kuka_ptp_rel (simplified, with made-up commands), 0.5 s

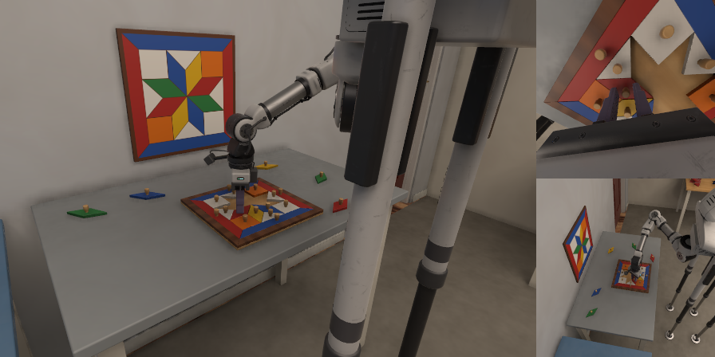R joints 54 103 -116 133 -99 61 23, 573 39 36, 1 1 -100, 82 -57 0, 26. Torso joints 647. Base. Camera -80 493 449, 70 -60 -38, -64 -77 3

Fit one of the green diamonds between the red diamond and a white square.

PTP_REL {A1 -0.24, A2 2.24, A3 4.13, A4 0.05, A5 4.88, A6 1.51, A7 -0.94}
